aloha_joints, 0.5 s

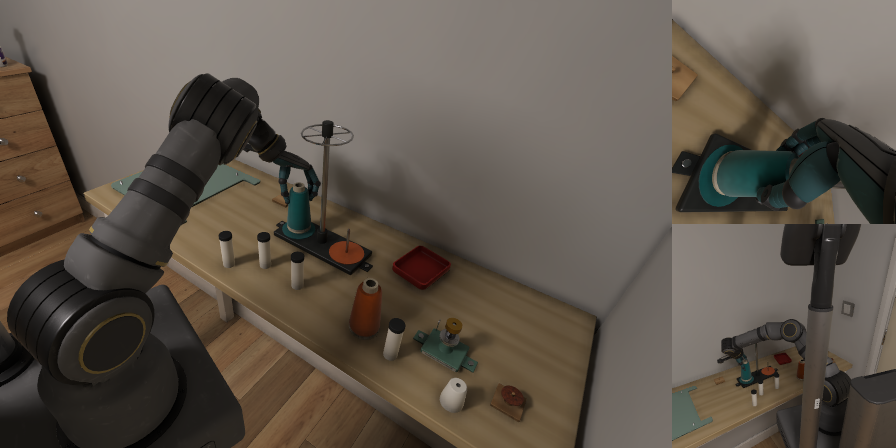R joints -17 50 40 77 105 -77 -98, 510 259 104, -8 -33 -94, 97 -24 0, 38, tips 13 9 105, 18 61 106, 3 60 106. Torso joints 520. Camera 82 -357 569, 54 61 -58, 78 -63 6
[-0.298, 0.873, 0.707, 1.338, 1.826, -1.349, -1.703, 0.48, 0.013, 0.009, 0.105, 0.018, 0.061, 0.106, 0.003, 0.060, 0.106, 0.520]

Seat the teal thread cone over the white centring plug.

[-0.299, 0.882, 0.703, 1.342, 1.821, -1.341, -1.692, 0.46, 0.013, 0.008, 0.104, 0.018, 0.061, 0.106, 0.003, 0.060, 0.106, 0.520]
